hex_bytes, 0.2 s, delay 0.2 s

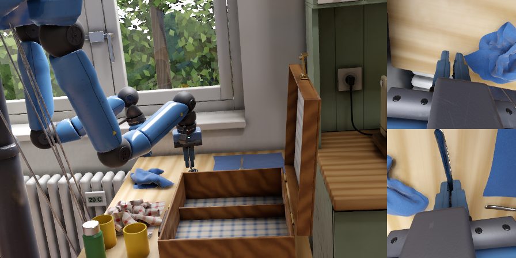R -71 601 1620, -2 99 11, 100 1 8, 7. L -231 595 1757, 18 98 6, -10 7 -99, 10. Base. Camera 659, -3 28 96, 100 10 0

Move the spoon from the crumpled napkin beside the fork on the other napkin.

8B89F48127ED7FA878FF7800800800800800800E4E800800800
